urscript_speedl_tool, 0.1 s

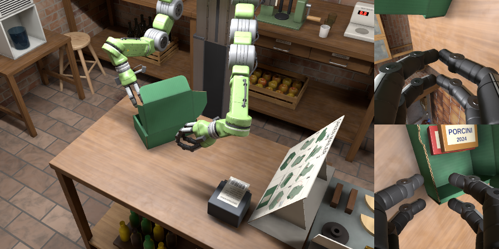R -218 940 1191, 36 89 -29, 20 -38 -90, 30, tips 18 -23 147, 18 23 147, -18 23 147, -18 -23 147. L -24 882 894, -71 61 35, 50 79 -35, 0, tips 19 9 146, 18 -5 146, -18 -6 145, -18 7 146. Base. Camera 1071, 0 67 74, 100 1 0

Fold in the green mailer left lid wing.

speedl(in_tool([0.020, -0.016, 0.061, 0.37, -0.37, -0.57]), a=5) # right
rq_move(194) # right
set_thumb([0.000, 0.000, 0.000]) # right
set_index([0.000, 0.000, 0.000]) # right
set_middle([0.000, 0.000, 0.000]) # right
set_ring([0.000, 0.000, 0.000]) # right
speedl(in_tool([0.004, -0.001, -0.001, 0.00, 0.00, 0.00]), a=5) # left
rq_move(255) # left
set_thumb([0.000, 0.000, 0.000]) # left
set_index([0.000, 0.000, 0.000]) # left
set_middle([0.000, 0.000, 0.000]) # left
set_ring([0.000, 0.000, 0.000]) # left
set_base([0.000, 0.000, 0.00])
